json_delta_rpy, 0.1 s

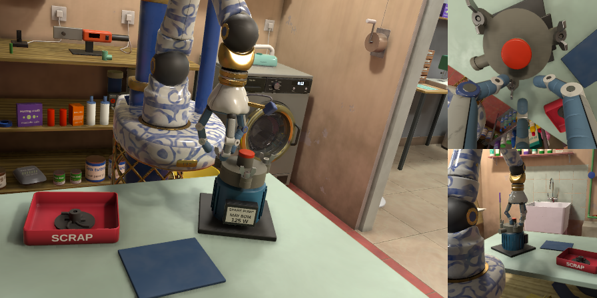R 459 43 159, 0 -1 -100, 41 -91 1, 42, tips 0 -31 147, 24 14 147, -24 14 146. Base. Camera 1257 -263 486, -87 34 -35, 31 94 14

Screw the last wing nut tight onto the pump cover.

{"arm": {"position": {"x": -1.0, "y": 0.8, "z": 6.8}, "rotation": {"roll": 0.0, "pitch": 0.0, "yaw": 6.9}, "grip": 0.28, "thumb": {"thumb_x": 0.0, "thumb_y": 1.3, "thumb_z": -0.1}}}
